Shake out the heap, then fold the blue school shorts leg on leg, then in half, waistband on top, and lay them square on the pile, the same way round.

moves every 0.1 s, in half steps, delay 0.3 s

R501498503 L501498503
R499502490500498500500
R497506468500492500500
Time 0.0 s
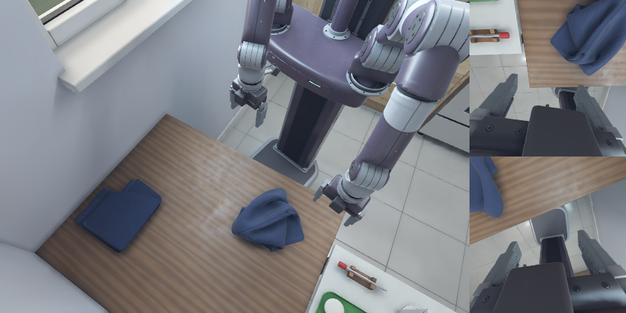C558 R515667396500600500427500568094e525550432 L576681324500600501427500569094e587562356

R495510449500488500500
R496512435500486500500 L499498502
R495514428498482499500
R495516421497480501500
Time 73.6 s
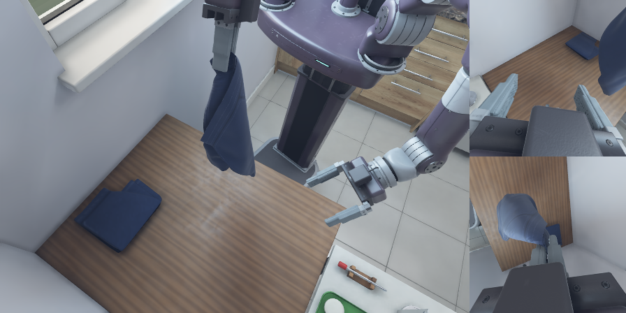C558 R498585357487589457456455422007e527519447 L553643315417551476481515597094e602548353

L495510525509530505500
L496508523507528504500
L496508523507526504500
L495506520507524504500
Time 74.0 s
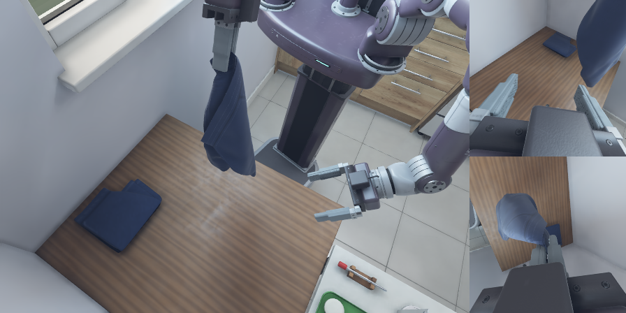C558 R498585357487589457456455422007e527519447 L552646320412547502506507600094e604555346

L496506519507522504500
L497504517505520503500
L498502515505516503500
L500500509
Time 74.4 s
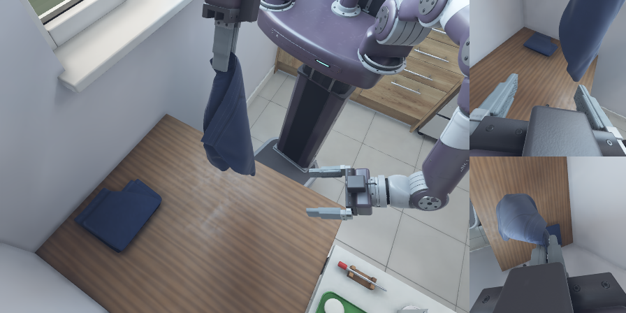C558 R498585357487589457456455422007e527519447 L551647323412545519522502598094e603559344

hold
hold
hold
hold
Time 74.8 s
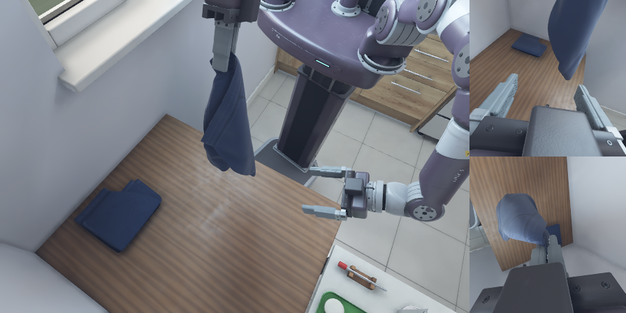C558 R498585357487589457456455422007e527519447 L551648325414542528531500595094e602563341

R502498504501490505500
R504498505501480510500
R506496506503476511500
R506496506503476511500
R505498503503476511500
R505498503503476511500
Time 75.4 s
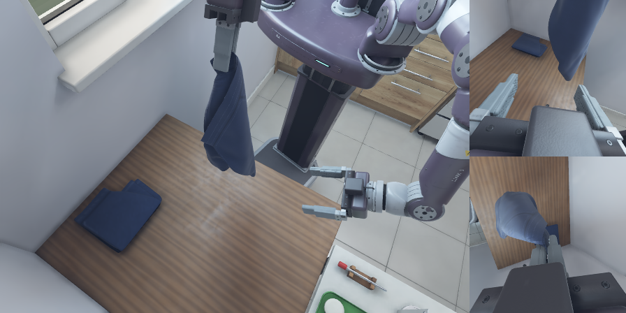C558 R498585357486589456464455419007e527519447 L551648325414542528531500595094e602563341

R505498503503474511500
R504498505503474511500
R504498505503476511500
R504496505505476512500
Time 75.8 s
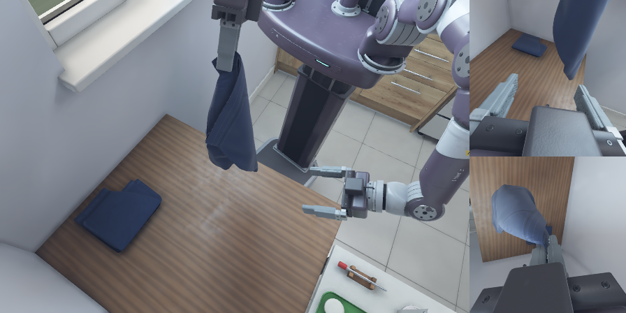C558 R499585357487589456482454413007e527519448 L551648325414542528531500595094e602563341

R504496505505476512500
R505498503503476511500
R505498503503476511500
R506498506503474511500
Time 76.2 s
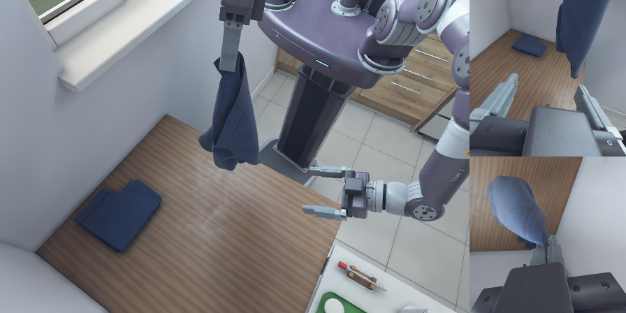C558 R500584357487589456503456410007e528519448 L551648325414542528531500595094e602563341

R506496506503474511500
R504496505503476511500
R505496503503476511500
R505498503503476511500
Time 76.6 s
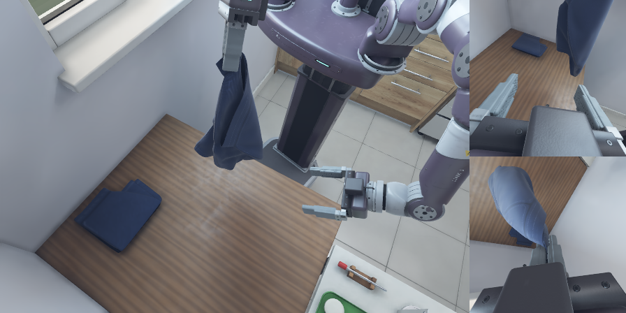C558 R501585357488589456523460411007e528518448 L551648325414542528531500595094e602563341

R504498505503476511500
R504498505503474511500
R506498506502474513500
R504496505502476513500
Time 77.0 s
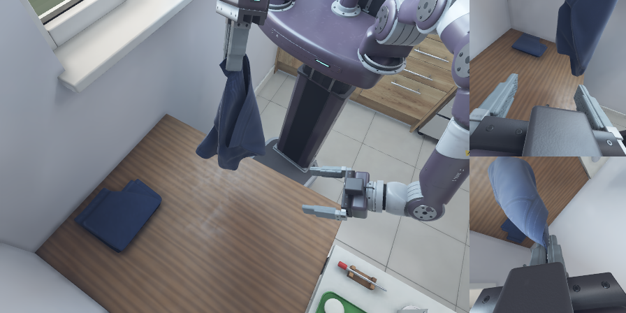C558 R502584357488589456542465416007e528518448 L551648325414542528531500595094e602563341

R504496505503476511500
R505498503503476511500
R505498503503476511500
R504498505503476511500
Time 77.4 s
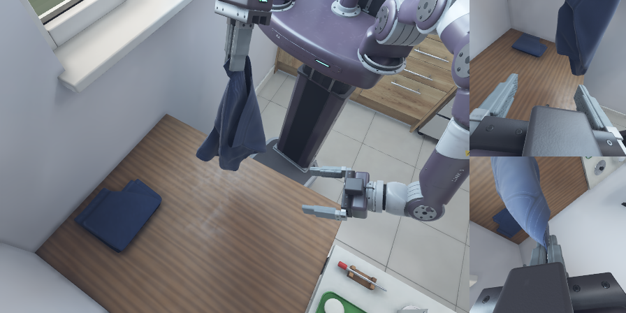C558 R503584358488589456559471425007e529518449 L551648325414542528531500595094e602563341

R506496506503476511500
R506498506503476511500
hold
R501498503501494503500
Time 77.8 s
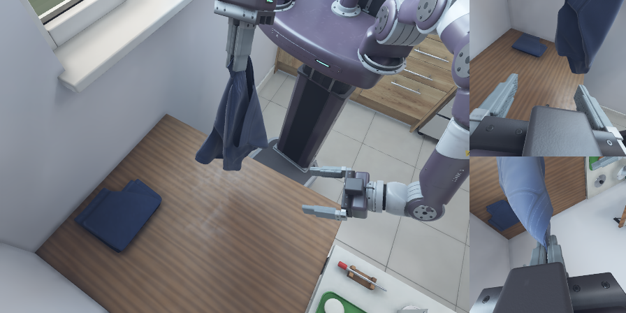C558 R504585357489589456576479438007e529518449 L551648325414542528531500595094e602563341

hold
hold
hold
hold
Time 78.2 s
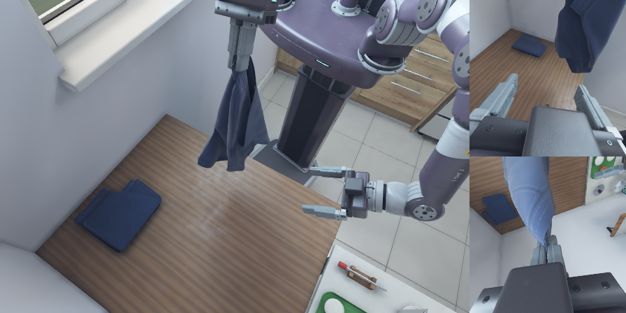C558 R505585358489589456582483445007e529518449 L551648325414542528531500595094e602563341

hold
hold
hold
hold
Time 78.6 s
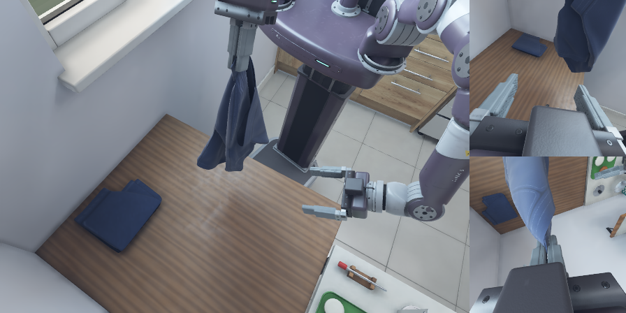C558 R505585357489589456582483445007e529518449 L551648325414542528531500595094e602563341

hold
hold
hold
hold
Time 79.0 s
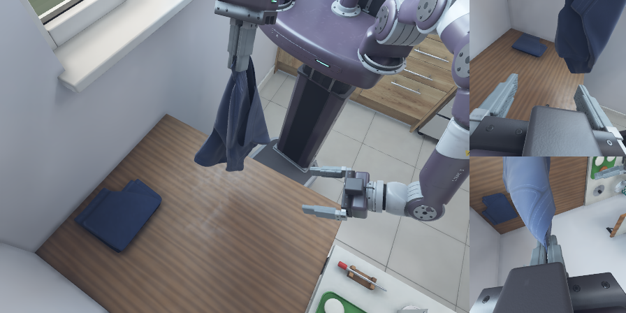C558 R505585357489589456582483445007e529518449 L551648325414542528531500595094e602563341

hold
hold
hold
hold
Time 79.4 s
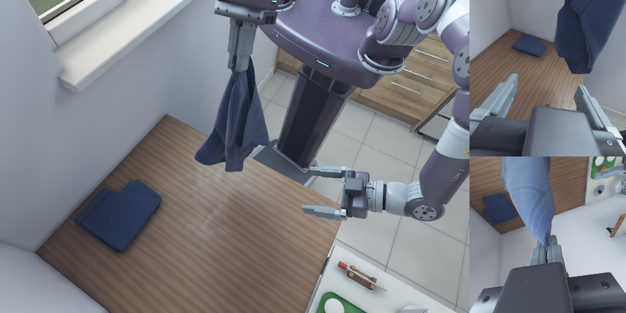C558 R505585357489589456582483445007e529518449 L551648325414542528531500595094e602563341

hold
hold
hold
hold
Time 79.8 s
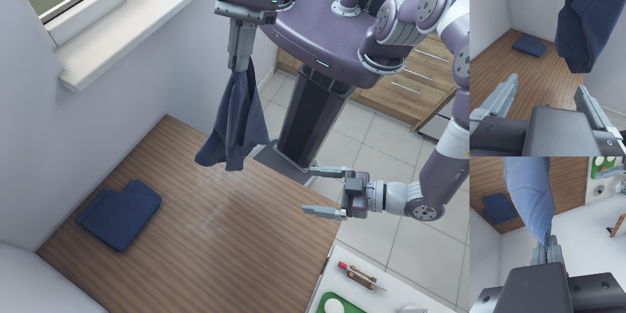C558 R505585357489589456582483445007e529518449 L551648325414542528531500595094e602563341

hold
hold
hold
hold
hold
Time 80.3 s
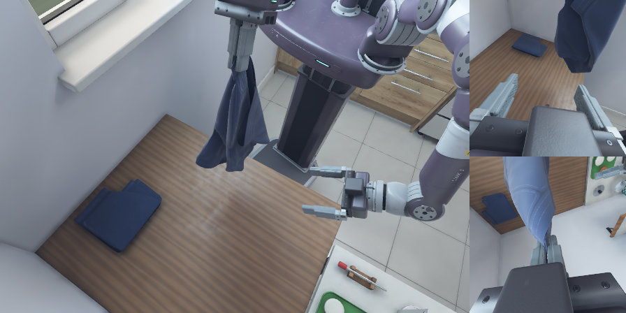C558 R505585357489589456582483445007e529518449 L551648325414542528531500595094e602563341

hold
hold
hold
hold
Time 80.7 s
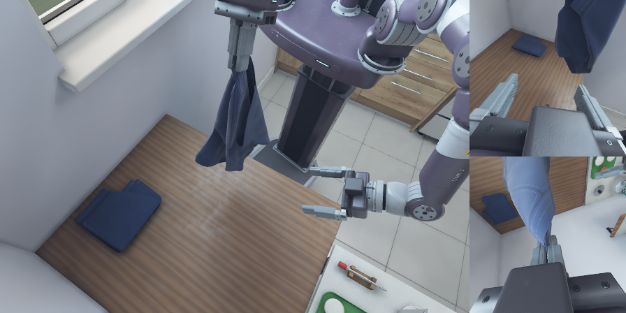C558 R505585357489589456582483445007e529518449 L551648325414542528531500595094e602563341

L494494503498508499500
L489490503498514499500
L485486505498518499500
L484484504498520499500
L480484502498522499500
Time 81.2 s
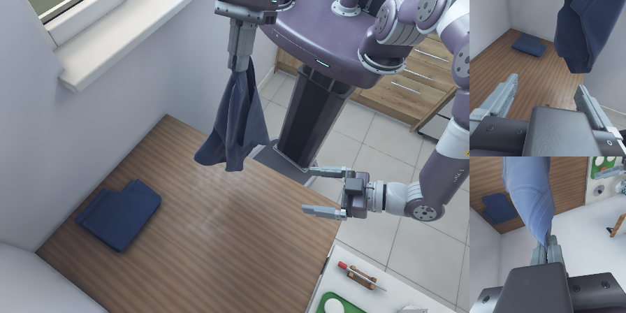C558 R505584357489589456582483445007e529518449 L550648325414543529532500595094e602563341

L479482504498524499500
L479480504498526499500
L477480503499526497500
L477480503499526497500
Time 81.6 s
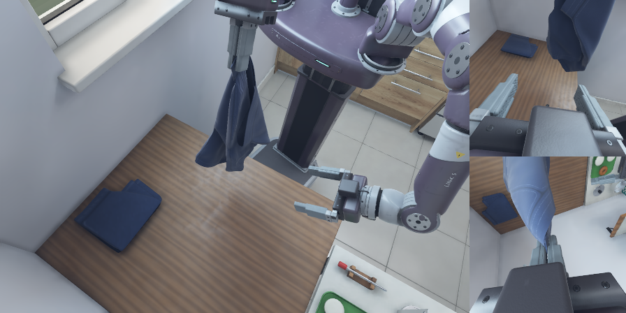C558 R505585357489589456582483445007e529518449 L546645325421544543548501588094e596564340

L478482501498526499500
L480482502498526499500
L480482502498524499500
L482482503498522499500
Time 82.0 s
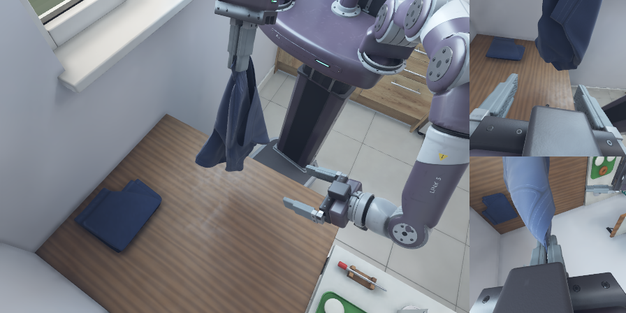C558 R505585357489589456582483445007e529518449 L542642325430545555562500578094e592565340

L484484504500522500500
L486486504500518500500
L489488503498514499500
L494492503498508499500
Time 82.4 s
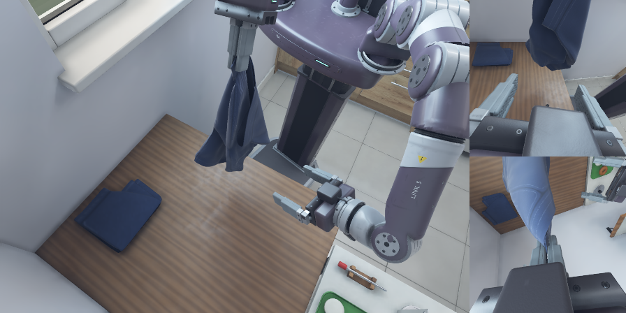C558 R505585357489589456582483445007e529518449 L538638324443547568577500564094e585570339

hold
hold
hold
R510498503500496500500 L505496503500502500500
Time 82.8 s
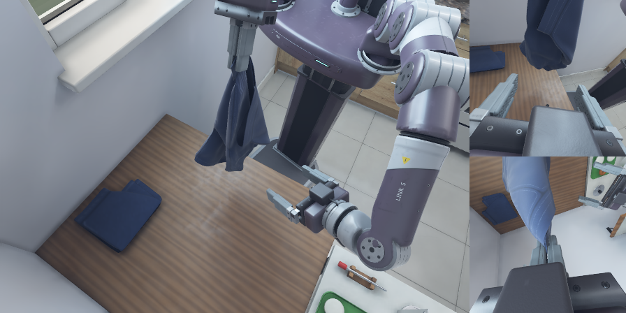C558 R505585357489589456582483445007e529518449 L536636324450548572582500557094e582572338

R520498502499492502500 L507494504500504500500
R522496501499490502500 L510494503500504500500
R522496501501490503500 L513492505500506500500
R522496501501490503500 L515492506500506500500
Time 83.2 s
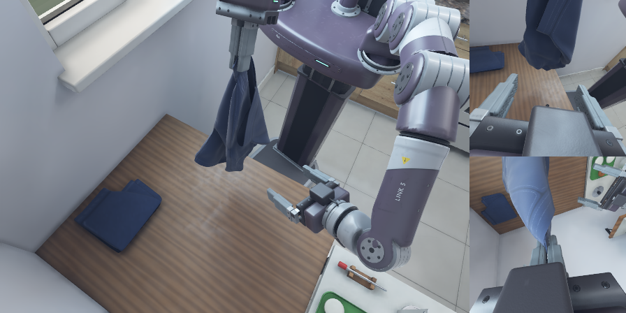C558 R506585357489589456583483447007e529518449 L536636324450548573583500556094e582572338

R522498501499490502500 L514492503498506499500
R522498501499490502500 L516492504498508499500
R524498502499490502500 L518492505498508499500
R524496502499490502500 L518492505500508500500
